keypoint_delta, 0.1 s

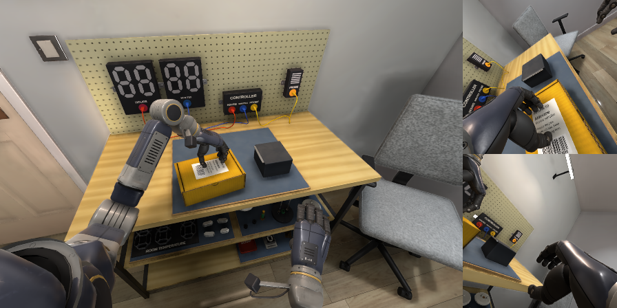R 185 470 274, 27 53 80, 17 -85 50, 46, tips 15 17 125, 21 78 126, 4 78 125, -13 78 122, -27 79 109. L -62 451 482, -1 100 -1, -90 -2 -44, 49, tips 15 -15 124, 21 -79 126, 4 -78 125, -13 -79 122, -27 -81 109. Base. Head 17 41. Camera 562, 0 65 76, 100 0 0

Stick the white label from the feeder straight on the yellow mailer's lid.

R500500500498511493502488506t500492500i500507500m500506500r500507500l501505500 L498475499497500497504500503t500502500i500498500m500497500r500497500l500497500 B500500500
